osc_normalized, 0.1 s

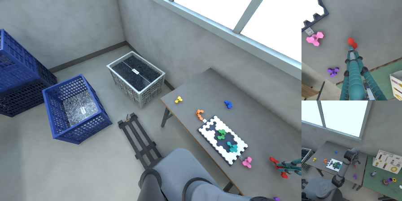R 513 -206 854, 1 1 -100, 97 23 1, 12. Base. Camera -20 222 1504, 30 40 -86, 80 -60 0

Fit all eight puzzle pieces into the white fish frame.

[-0.029, 0.106, 0.042, -0.011, 0.006, -0.088, 1.00, 0.000, 0.000, 0.000]
